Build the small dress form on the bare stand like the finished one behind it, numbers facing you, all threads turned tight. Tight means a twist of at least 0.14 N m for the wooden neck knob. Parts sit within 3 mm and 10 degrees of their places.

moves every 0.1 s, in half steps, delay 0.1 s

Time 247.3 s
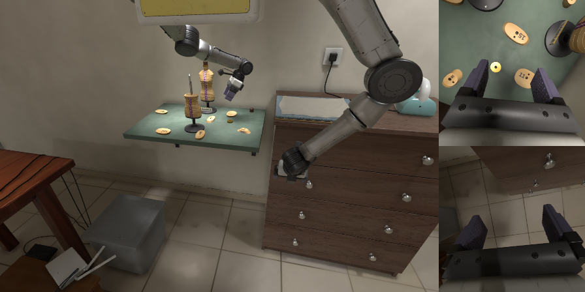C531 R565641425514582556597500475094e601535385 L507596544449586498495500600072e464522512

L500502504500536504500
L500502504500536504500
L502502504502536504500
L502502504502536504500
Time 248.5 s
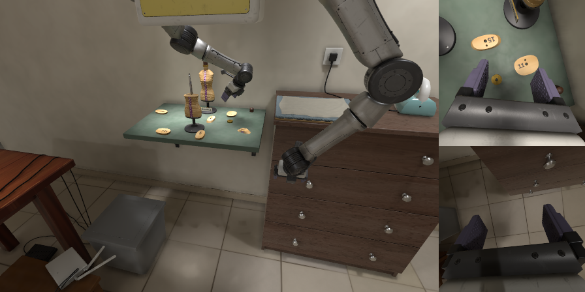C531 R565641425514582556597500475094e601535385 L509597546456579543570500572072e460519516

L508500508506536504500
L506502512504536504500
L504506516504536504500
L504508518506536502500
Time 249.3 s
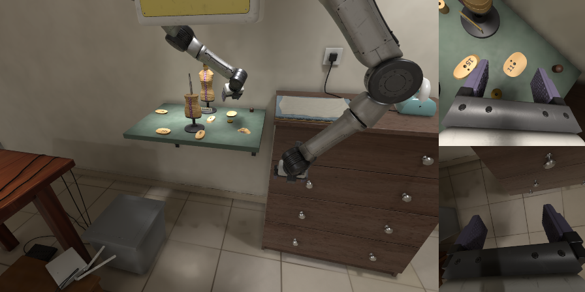C531 R565641425514582556597500476094e601535385 L512600552483572567597500525072e455517519

L506524522506536500500
L508526522508536500500e498500500
L508530520508536500500
L510530520508534498500e494516490
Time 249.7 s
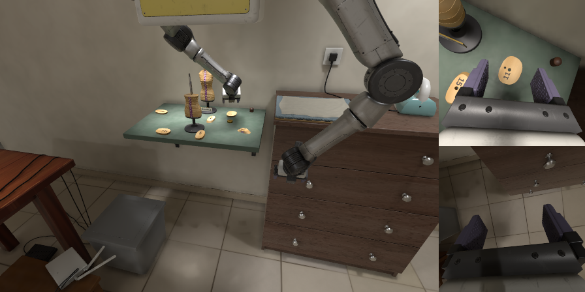C531 R565641425514582556597500475094e601535385 L513605557502569573600500498072e454517520

L508530516506528498500e490526484
L506526512506524500500e494522484
L506518510504518500500
L504512506502512498500
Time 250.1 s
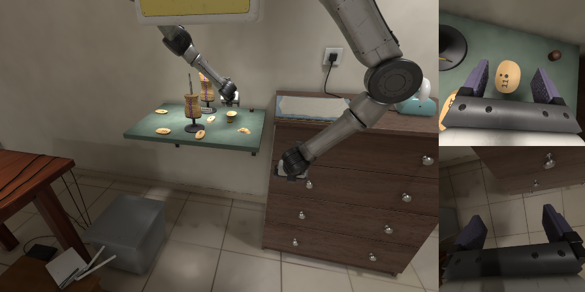C531 R565641425514582556597500475094e601535385 L515611561517565574597501477072e452521517

L502506504
hold
hold
hold
L500520504
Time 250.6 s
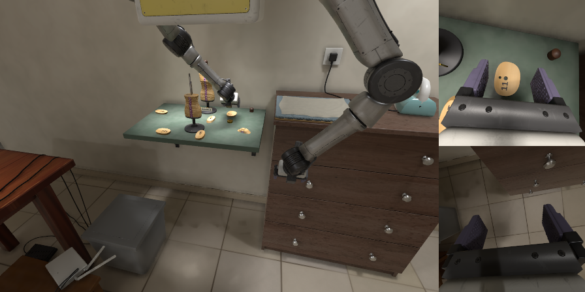C531 R565641425514582556597500475094e601535385 L515612561520565574597500474072e453522516

L502540510500502500495
L504550506
L502548502
L500536500
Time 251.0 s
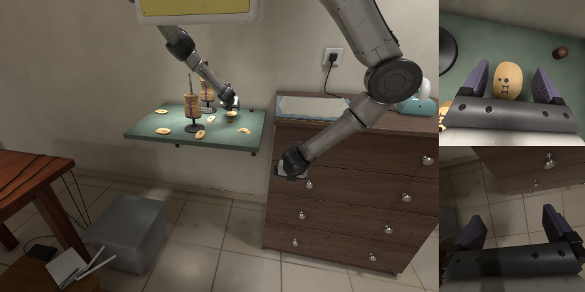C531 R565641425514582556597500475094e601535385 L516619563521565573596500473070e457527510

L498524500e516524468
Le504516482
L498504500
hold
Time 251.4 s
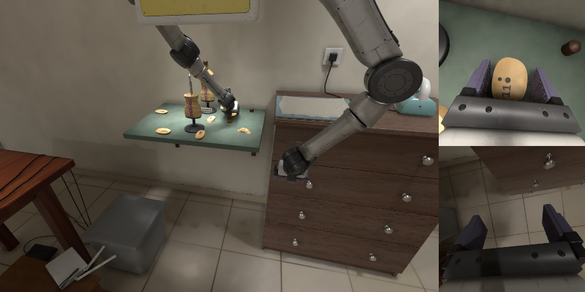C531 R565641425514582556597500475094e601535385 L516625563521565573596500473067e461532503

L500500500500500500494
hold
hold
hold
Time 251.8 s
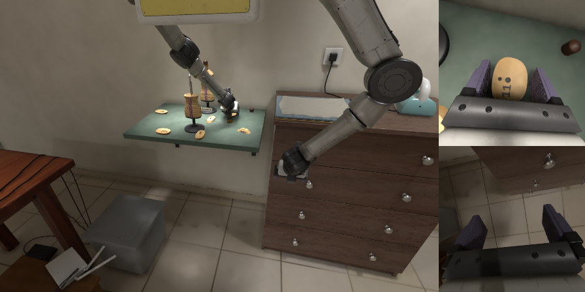C531 R565641425514582556597500475094e601535385 L516625563521565573596500473066e461532503

L500500500500500500494
hold
L500500500500500500494
hold
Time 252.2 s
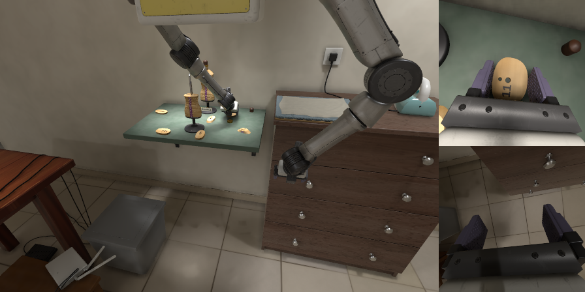C531 R565641425514582556597500475094e601535385 L516625563521565573596500473057e461532503

L500500500500500500494
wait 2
L508476500502502500500
L516448498502506500500
L524420502502510500500
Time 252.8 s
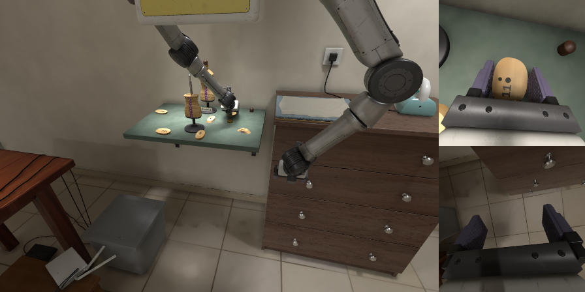C531 R565641424514582556597500475094e601535385 L517622562522564574596500472057e460531505

L530406500502516498500e460436570
L536398498502520498500
L538396498502520500500
L538394498502522500500
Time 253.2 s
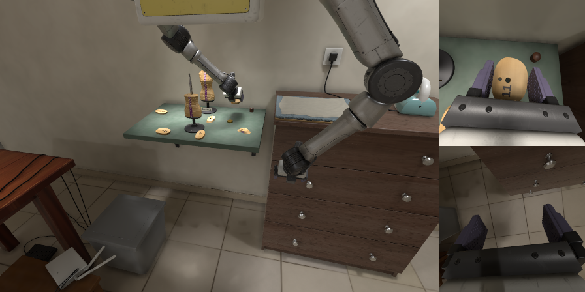C531 R565641425514582556597500476094e601535385 L523601562531563571592500461057e451518519

L536394498502526498500
L530400500504532498500
L522412502504534498500
L512436506502536498500
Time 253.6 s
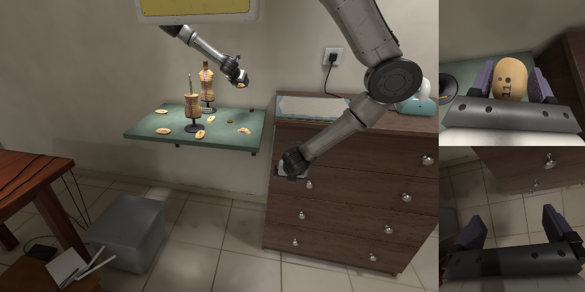C531 R565641425514582556597500476094e601535385 L531579562546561565582500442057e446503529

L498456512504536496500
L470452514510532490500
L444440508514526484500
L422438502514524480500
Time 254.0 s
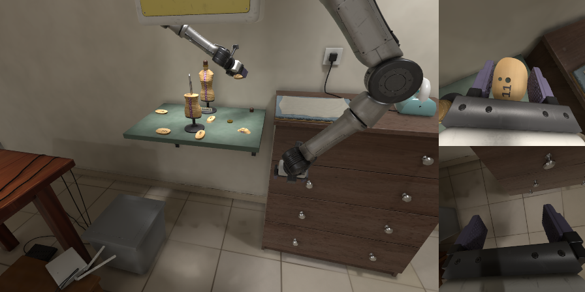C531 R566641425514582556597500476094e601535385 L527567564563555554565500424057e436493533

L410446492512524480500
L402454483510524484500
L400460479508526486500
L402464473506530488500
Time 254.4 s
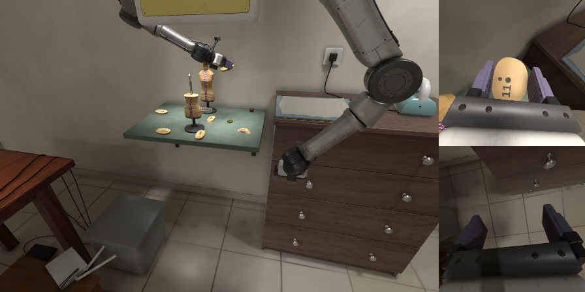C531 R565641425514582556597500476094e601535385 L508556562579542545550500413057e407493529

L404470463504532492500
L406476451500534500500
L412482442498534506500
L426488436496534512500
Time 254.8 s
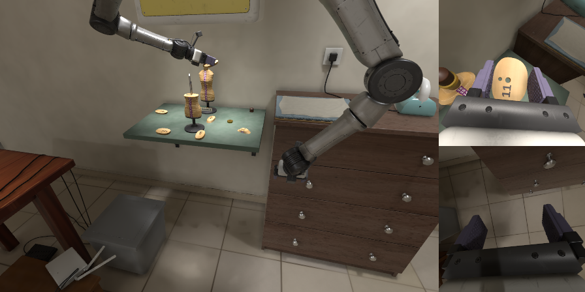C531 R565641425514582556597500476094e601535385 L487549553589539525528500404057e380497514

L440496430496532516500
L450500428498532520500
L456502424498532522500
L462502422498530524500
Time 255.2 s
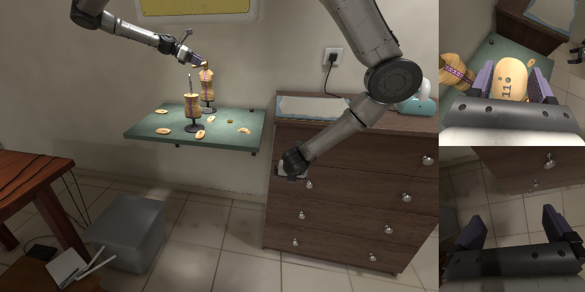C531 R565641425514582556597500476094e601535385 L474548538586551504504501400057e368492505

L464504420500528522500
L466502424500526518500
L472502432500524512500
L484506450500518506500
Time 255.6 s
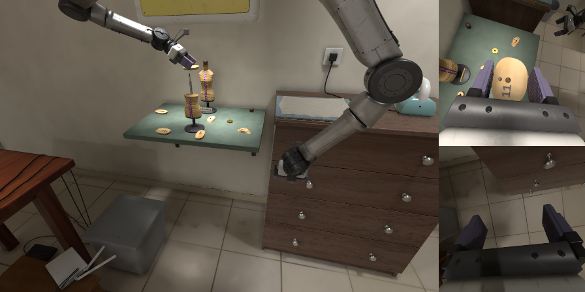C531 R565641425514582556597500476094e601535385 L466548521577563487483500401057e362484501

L496508466500510502500
L500506482
L500502494500502500500
hold
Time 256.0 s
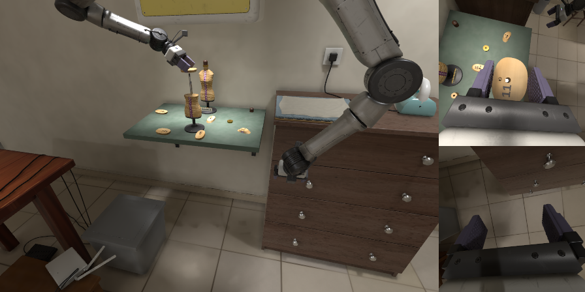C531 R565641425514582556597500475094e601535385 L464550515575564482477500403057e361483499

hold
L502504502
L502506502500502500500
L500512500
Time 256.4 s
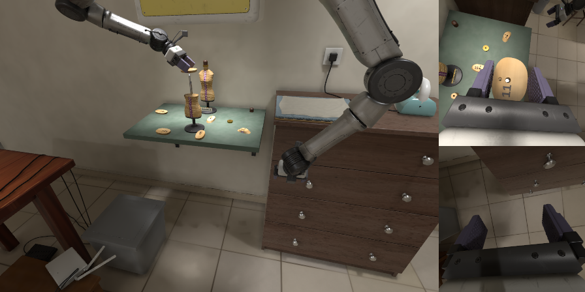C531 R565641425514582556597500475094e601535385 L464550515574564482476500403057e361484500

L500516500
L500518500
L500518500
L500520500
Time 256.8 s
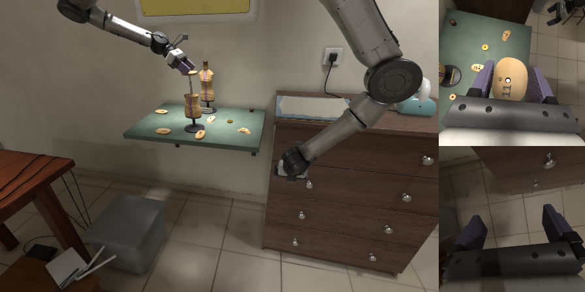C531 R565641425514582556597500475094e601535385 L464554515574564481475500403057e362485500

L500518500
L500510500
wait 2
L496502500
L494500502
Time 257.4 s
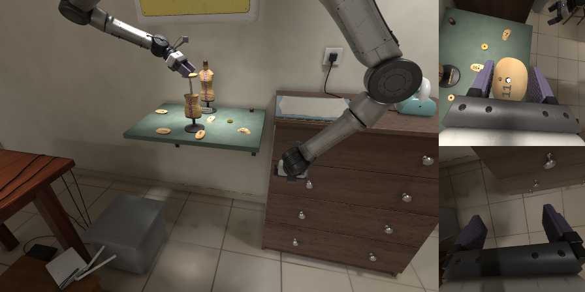C531 R565641425514582556597500475094e601535385 L465556515575564481475500403057e363487500

L498502502
L502504500
hold
hold
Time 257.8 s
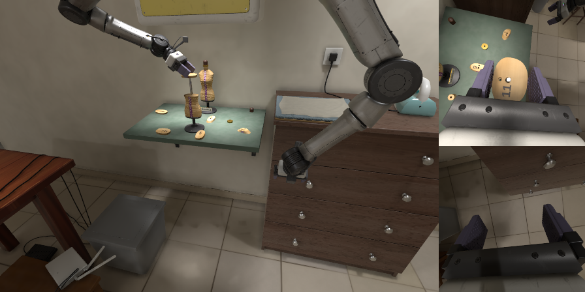C531 R565641425514582556597500476094e601535385 L464556516574564481475500403057e363487500

L498502500
L496500498
L498502500
L500504500
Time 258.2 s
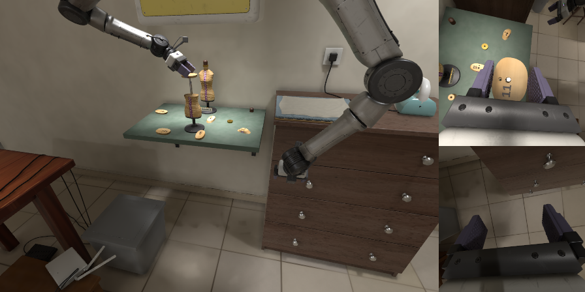C531 R565641425514582556597500475094e601535385 L464556515575564481475500403057e362487500

hold
L500506502
hold
hold
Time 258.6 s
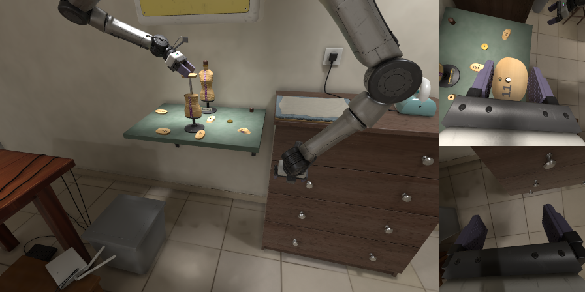C531 R565641425514582556597500476094e601535385 L464556515575564481475500403057e362487500

L502502504500498502500
L502500506
L502502504
L500504502
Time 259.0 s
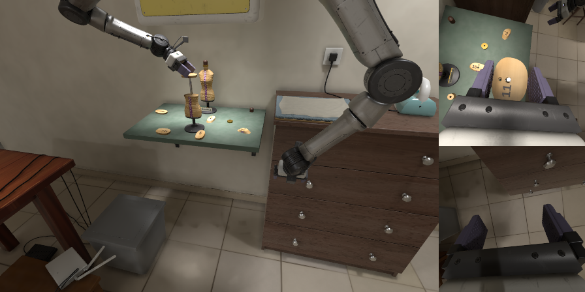C531 R565641425514582556597500476094e601535385 L464556516574564481476499403057e363487500

hold
hold
hold
L498502500
L496500498
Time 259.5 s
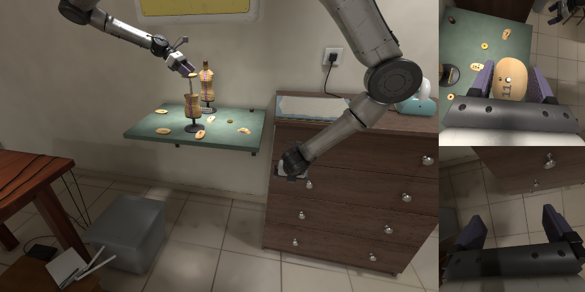C531 R565641425514582556597500475094e601535385 L464556516574564481476500403057e363487500

L498502498
L500504500
hold
hold
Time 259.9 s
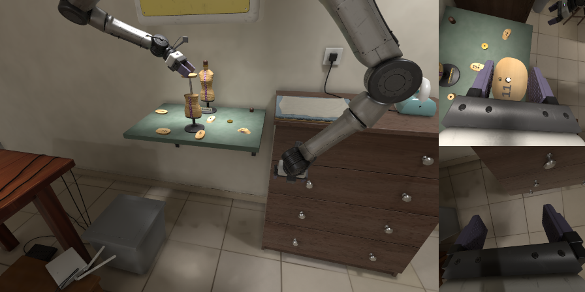C531 R565641425514582556597500476094e601535385 L464556515574564481476500403057e362487500

L500500500
L502498500
L502498500500502500500
L500500500
L500502498
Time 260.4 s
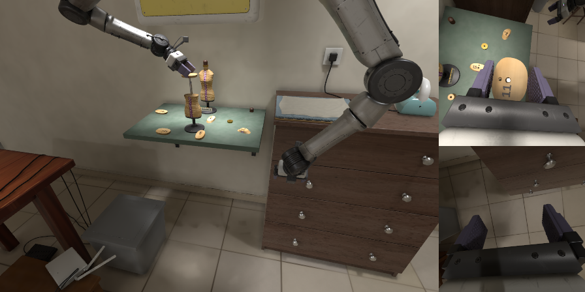C531 R565641425514582556597500475094e601535385 L464556515574564481475500403057e363487500

L500504498
L500504500
hold
hold
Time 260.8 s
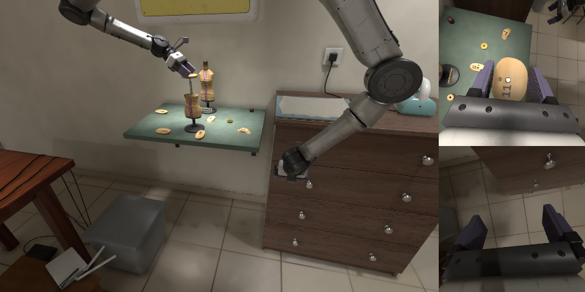C531 R565641425514582556597500475094e601535385 L464557515574564481475500403057e363487500

hold
L500520500
L500542500
L500558500
L500564500
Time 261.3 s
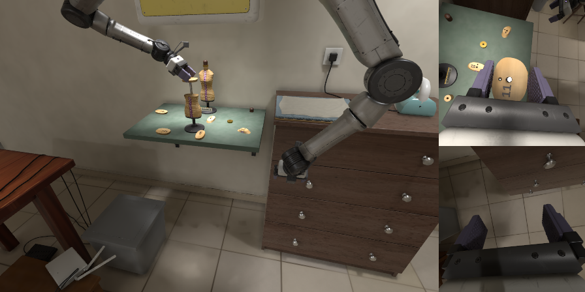C531 R565641425514582556597500475094e601535385 L464563515574564481475500403057e364490501

L500564500
L500558500
L500544500
L500528500500500500511
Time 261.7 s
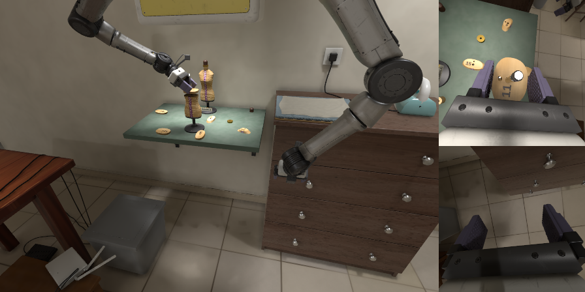C531 R565641425514582556597500475094e601535385 L464576515574564481475500403057e368498501

L500514500
hold
hold
hold
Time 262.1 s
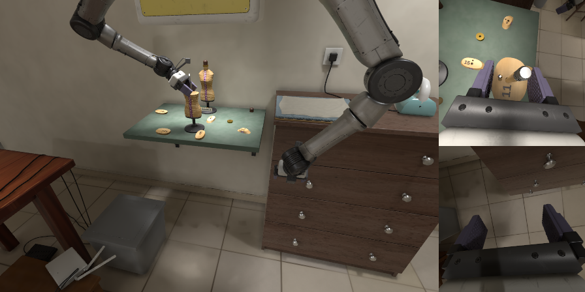C531 R565641425514582556597500475094e601535385 L465578515574564481475500403060e369500501

hold
hold
hold
L480490506500492500500
L462480510500484498500
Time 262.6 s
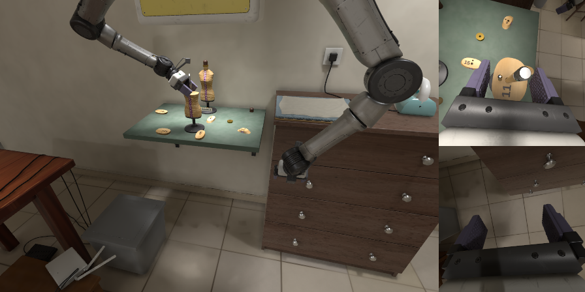C531 R565641425514582556597500475094e601535385 L464578515574564481476500403068e369500501

L456476512500476496500
L462474512500468496505
L468476510500464496500
L470480510500464494500
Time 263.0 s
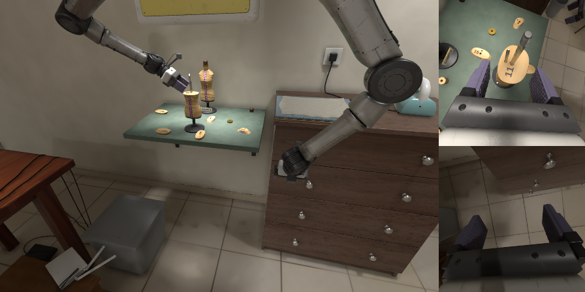C531 R565641425514582556597500476094e601535385 L455573518578562497496500400068e361495494

L472484508500462494500
L474488506500462494500
L474492506502464496500
L474498504502464496500
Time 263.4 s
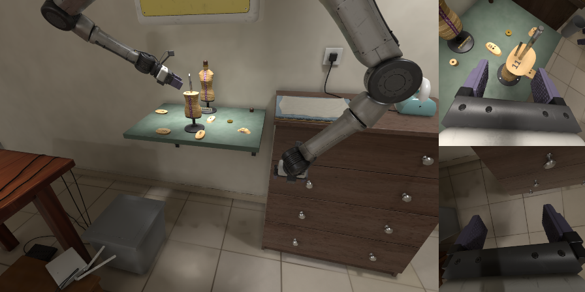C531 R565641425514582556597500476094e601535385 L449569520578559519524500403073e355491487

L476502506502462496500
L476508502502462496500
L476510504502464496500
L476514500502464496500
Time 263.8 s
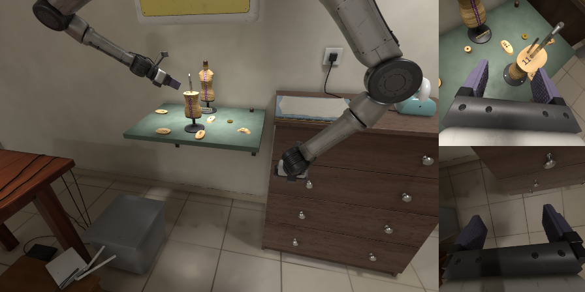C531 R565641425514582556597500475094e601535385 L444570521571556541550500413073e352491481

L478518500502462496500
L480522500502462498500
L478526498502462498500
L478530496502464498500
